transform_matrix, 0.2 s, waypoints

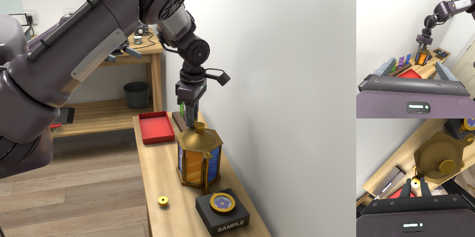R 510 -23 1004, 0 0 -100, -76 -65 0, 23. L 428 298 1106, 41 -90 -14, -89 -43 17, 110. Base. Camera 148 -655 1449, 38 76 -52, 89 -45 -1
right matrix: 0.653 -0.757 0.002 0.510 -0.757 -0.653 0.001 -0.023 0.001 -0.002 -1.000 1.004; gripper: 0.023
left matrix: 0.215 -0.888 0.406 0.428 -0.051 -0.425 -0.904 0.298 0.975 0.174 -0.137 1.106; gripper: 0.110
base: 0.000 0.000 0.000

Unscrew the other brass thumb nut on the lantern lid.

right matrix: 0.734 -0.679 0.001 0.510 -0.679 -0.734 0.000 -0.023 0.001 -0.001 -1.000 1.003; gripper: 0.035
left matrix: 0.214 -0.888 0.406 0.428 -0.052 -0.425 -0.904 0.298 0.975 0.173 -0.137 1.106
